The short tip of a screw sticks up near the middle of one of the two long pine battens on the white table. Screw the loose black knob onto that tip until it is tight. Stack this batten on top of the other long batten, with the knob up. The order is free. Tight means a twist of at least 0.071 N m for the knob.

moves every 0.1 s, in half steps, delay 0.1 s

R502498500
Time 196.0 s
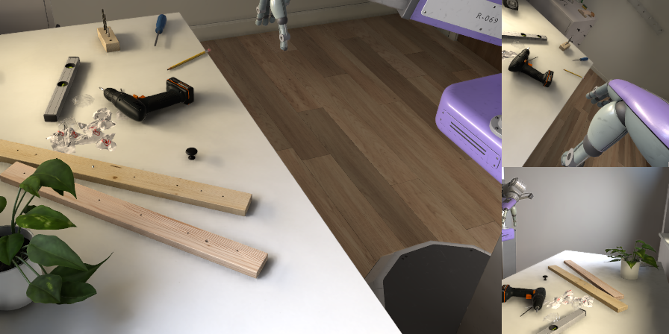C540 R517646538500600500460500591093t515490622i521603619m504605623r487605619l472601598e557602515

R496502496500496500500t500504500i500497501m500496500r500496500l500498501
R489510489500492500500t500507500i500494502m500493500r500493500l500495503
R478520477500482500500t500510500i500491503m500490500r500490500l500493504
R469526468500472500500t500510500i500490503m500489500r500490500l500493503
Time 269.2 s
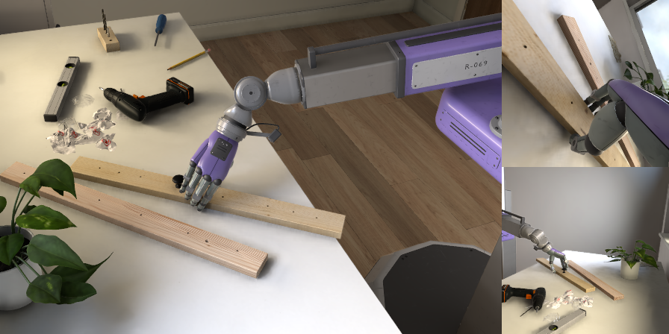C540 R485710478465593510473500404050t515515622i521580623m504580623r488577619l472578607e531657504

R500496502i500477496r500499500
R500486502t505541484i500473495m501482496r500496500l501497500
R500474502r500494500l501495500
R498454500500502502500
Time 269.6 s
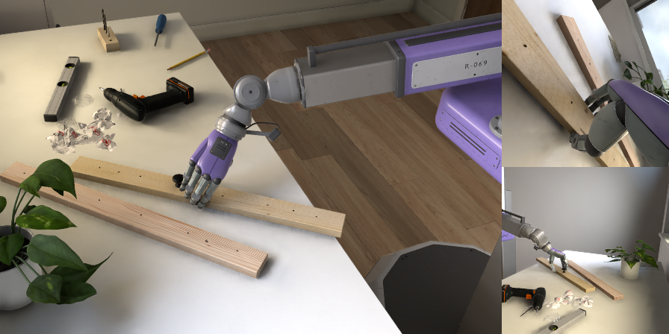C540 R484708479465593510473500404048t516517622i522579623m505580623r488573619l473574607e531655504

R494440497500504502500r500494499
R477434489500506502500
R456440481500508502500t502541483r500494499
R437462471500512502500
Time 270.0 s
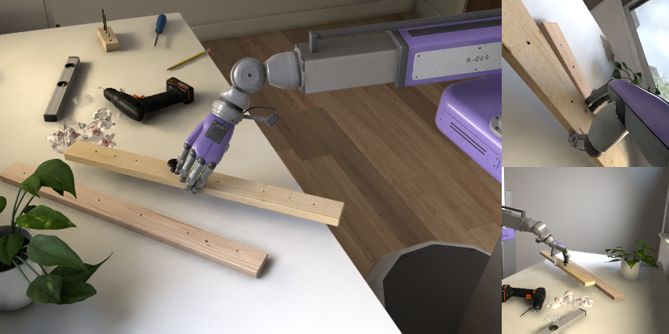C540 R481697477464593511470500405048t517516622i522579623m505579623r487572619l473572607e530648503

R426482463502514504500
R420494463502512504500
R420498461502510504500
R418502462
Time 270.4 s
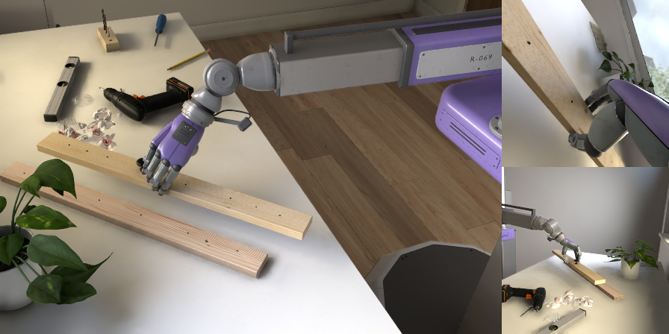C540 R462694469464592516460501408048t517516622i522579623m505579623r487572620l473572607e513644492

R423506465500504502500t500541483r501494499
R437518471
R454528479
R475530489
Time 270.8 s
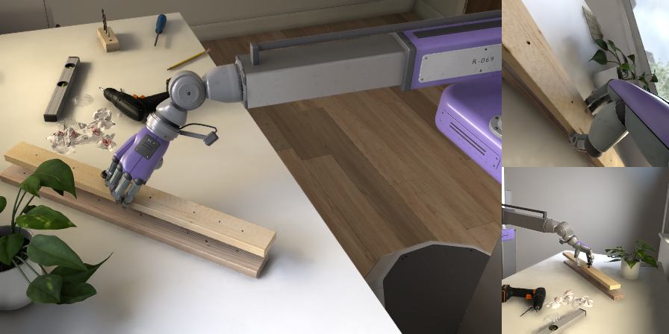C540 R449698463464592517458501409048t516516622i522579623m505579623r487572620l473572607e502646487

R492524497
R502512500
hold
hold
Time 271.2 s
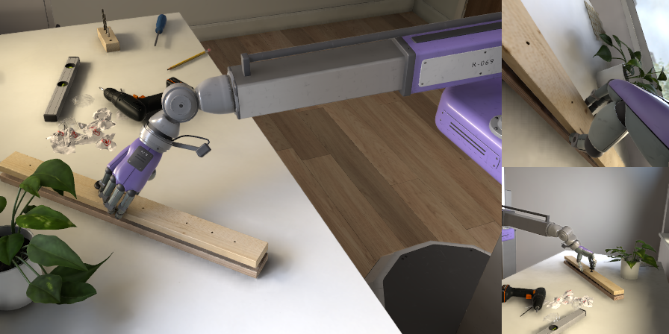C540 R447703462464592517459500409048t516516622i522579623m505579623r487572620l473572607e498652486

hold
R502498502
R502500500500498502500
R502502500
R502504500
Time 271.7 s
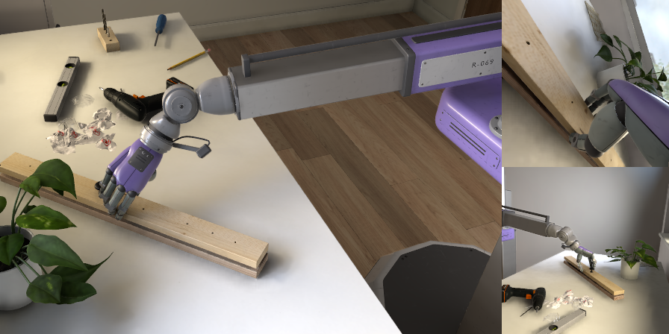C540 R447703462463591516459500409048t516516622i522579623m505579623r488572620l473572607e498652486

R502504500
R502504500t500541483r501493498
R502502500500498502500
R502502500
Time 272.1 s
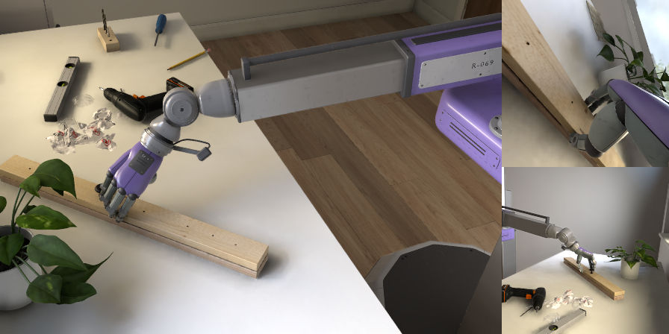C540 R447705462463591516460500409048t516516622i522579623m505579623r488572620l473572607e498654486

R502500502500500500500
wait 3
R502498500t500522494i499486498m500491498r500496499
Rt501500500i499500500m500499500r500499500
Rt500499500i500501500m500501500r500501500l500501500
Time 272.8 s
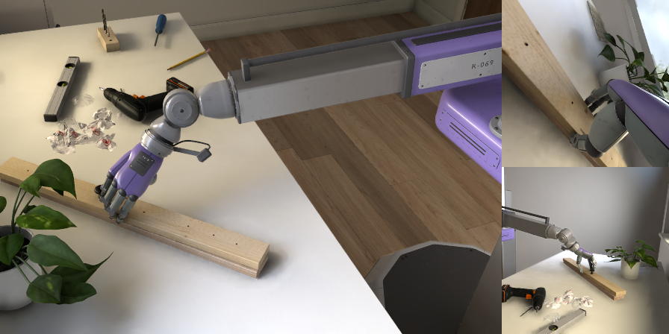C540 R447705462462591516460500408049t515515622i522580623m505580624r488573620l473572607e498654486

hold
Rt500500499i501500500m500501500r500502500l500502500
Ri500501500r500502500l500502500
Rt500496499i500505500m500505499r500505500l500504500
Rt500492500i499508500m500506500r500510500l500508499
Rt500495500i499505500m500504499l500510498
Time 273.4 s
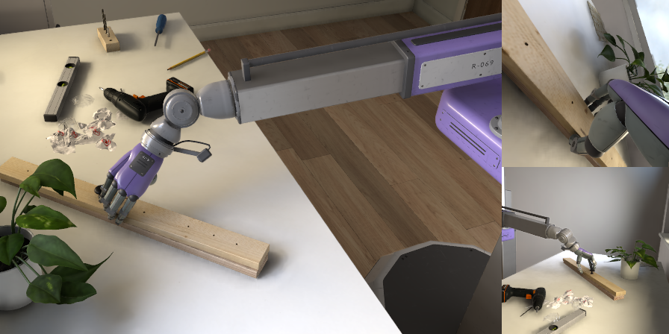C540 R447705462462591516460500408058t515512621i522584623m505584623r488577620l473577607e499655486

Rt500500501i499500500m499500500
Rt500503500i500497500m499498500
Rt500503500i500497500m500497500
Ri500498500m500498500
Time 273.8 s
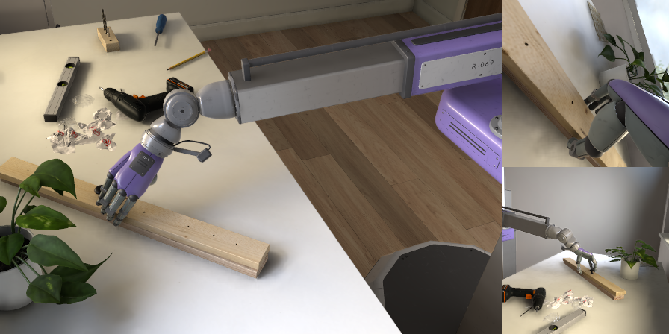C540 R447705462462591516460500408059t515510622i521585623m504585623r488584620l473585605e499655486

hold
R500490502t500497500i500503500m500503500r500503500l499503499
R500478502i500503500
R503460506
R507444513
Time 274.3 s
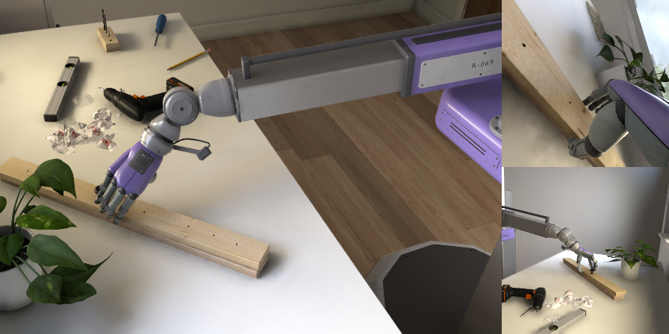C540 R447703462462591516460500408064t515508622i521587623m504587623r487587620l472588605e499651486

R515434530
R524434553
R529436566
R527442563
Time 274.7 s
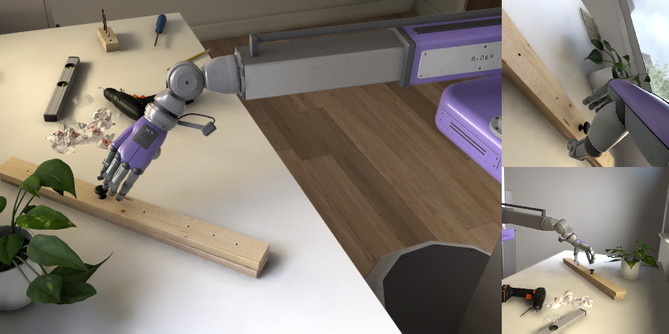C540 R450690470462591516460500408064t515508622i521588623m504587623r487587620l472588605e503639495

R522452551
R518468538
R509480523
R505490509
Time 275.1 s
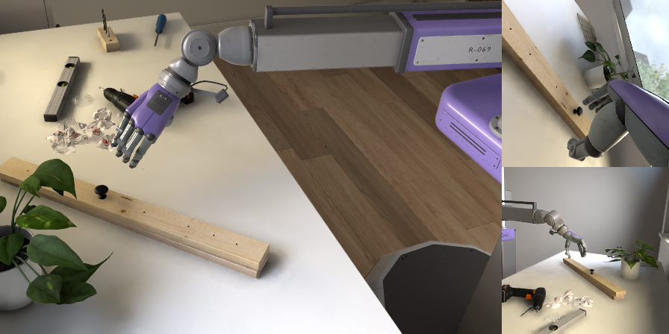C540 R455681479462591516460499408064t515508622i521587623m504587623r487587620l472588605e507633502

R502496502
hold
hold
hold
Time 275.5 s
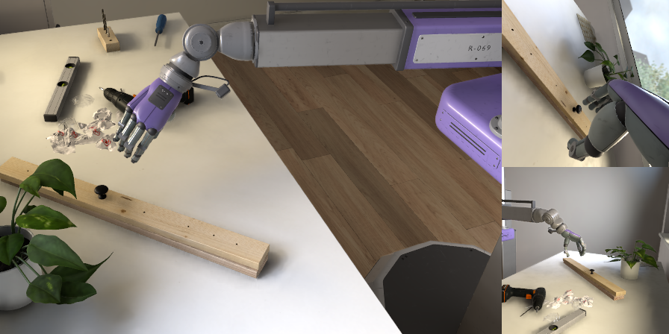C540 R455680480462591516460500408064t515508622i521587623m504587623r487587620l472588605e507633502

hold
hold
hold
hold
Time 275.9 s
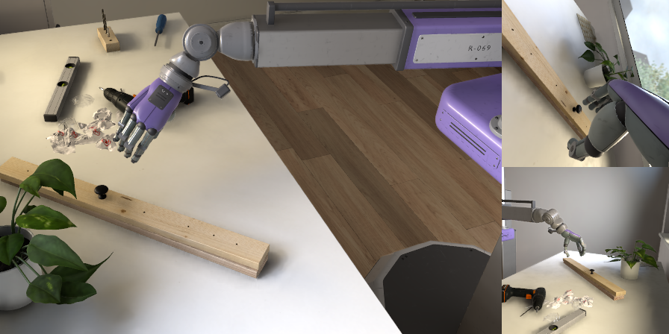C540 R455680480462591516460500408064t515508622i521587623m504587623r487587620l472588605e507633502

hold
hold
hold
hold
